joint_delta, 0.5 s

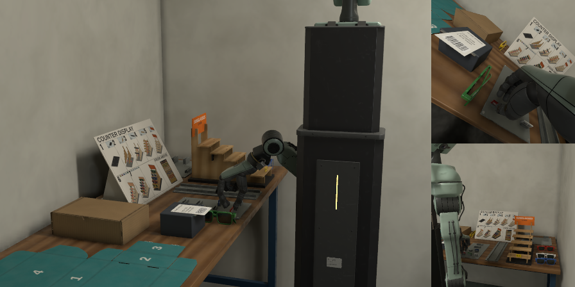R joints -121 -7 139 -21 -95 24, -74 367 47, 1 8 -100, 2 100 8, 14, tips 20 39 148, 31 73 150, 8 73 150, -13 49 80. Torso joints 562. Base. Camera -1828 -140 656, 93 30 -21, 30 -95 -1

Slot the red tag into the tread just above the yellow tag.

R503485485505529511498t500500500i499499500m500498499r500500500 B500500500
